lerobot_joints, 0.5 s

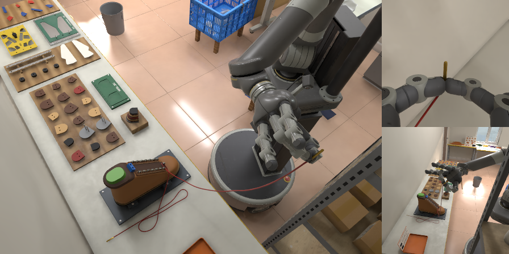R joints -71 12 -36 106 -42 -82 136, 400 577 664, -11 99 9, 79 3 61, 0, tips 0 -12 157, 30 101 174, 0 8 159, -30 101 173. Torso joints 866. Base. Camera 701 771 1128, -16 -55 -82, -98 21 5
{"j1.pos": -70.9, "j2.pos": 12.1, "j3.pos": -35.8, "j4.pos": 105.8, "j5.pos": -41.9, "j6.pos": -81.9, "j7.pos": 135.6, "grip.pos": 0, "thumb_x.pos": 0.0, "thumb_y.pos": -11.6, "thumb_z.pos": 157.4, "index_x.pos": 30.3, "index_y.pos": 100.5, "index_z.pos": 173.6, "middle_x.pos": 0.0, "middle_y.pos": 8.1, "middle_z.pos": 159.5, "ring_x.pos": -30.3, "ring_y.pos": 100.9, "ring_z.pos": 173.4, "t1.pos": 865.5, "forward.pos": 0.0, "left.pos": 0.0, "turn_left.pos": 0.0}

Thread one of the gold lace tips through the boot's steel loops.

{"j1.pos": -76.3, "j2.pos": 17.5, "j3.pos": -47.2, "j4.pos": 111.5, "j5.pos": -50.9, "j6.pos": -79.3, "j7.pos": 95.1, "grip.pos": 0, "thumb_x.pos": 0.0, "thumb_y.pos": -9.5, "thumb_z.pos": 156.0, "index_x.pos": 30.3, "index_y.pos": 103.2, "index_z.pos": 172.1, "middle_x.pos": 0.0, "middle_y.pos": 4.6, "middle_z.pos": 156.9, "ring_x.pos": -30.3, "ring_y.pos": 103.6, "ring_z.pos": 171.9, "t1.pos": 865.3, "forward.pos": 0.0, "left.pos": 0.0, "turn_left.pos": 0.0}
